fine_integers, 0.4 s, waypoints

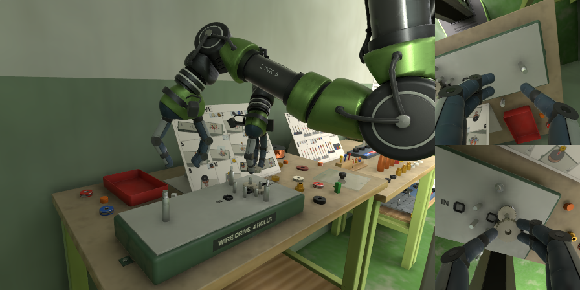R 350 83 127, 0 -1 -100, 43 -90 2, 28, tips 0 -23 145, 12 22 146, -12 22 146. L 329 328 193, 0 0 -100, 39 92 0, 39, tips 0 29 145, 12 -28 147, -12 -28 147. Base. Camera -136 620 360, 75 -62 -24, -63 -77 3
34956,8321,12711,30491,6896,14,2797,0,-2329,14504,1152,2166,14638,-1151,2189,14644,32941,32777,19259,6169,30800,-15,3938,0,2889,14523,1152,-2760,14681,-1151,-2757,14686,0,0,0

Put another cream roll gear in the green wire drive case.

32064,14894,11524,29939,8812,6,1353,0,-1243,14235,1152,1299,14363,-1151,1381,14450,32942,32800,19247,6169,30797,-27,3954,0,2883,14604,1151,-2770,14675,-1151,-2768,14680,-4,-5,1
